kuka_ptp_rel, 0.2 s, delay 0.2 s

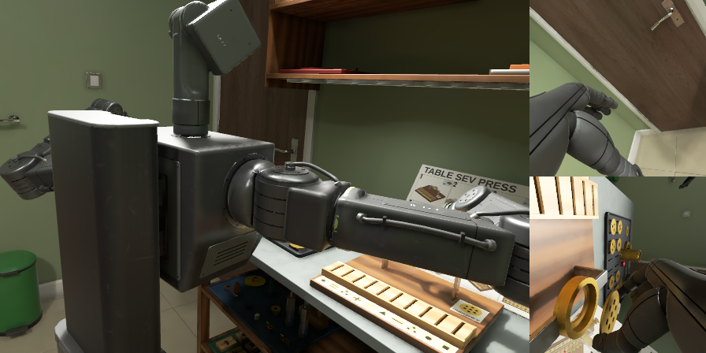R joints 90 80 -96 108 129 -38 -110, 521 -282 978, 71 13 -70, -17 99 2, 33, tips 13 8 104, 13 69 106, 5 38 53, -8 36 47, -19 35 43. L joints 116 130 -85 117 76 -64 10, 294 608 1079, 31 14 -94, -85 -40 -34, 81, tips 13 10 103, 18 -89 104, 3 -90 105, -11 -90 102, -24 -88 86. Torso joints 683. Base. Camera -324 -514 1304, 73 64 -24, 67 -74 6

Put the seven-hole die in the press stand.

R: PTP_REL {A1 -1.16, A2 -0.13, A3 -0.36, A4 0.19, A5 -0.60, A6 1.40, A7 -0.97}
R: GRIP(18.2)
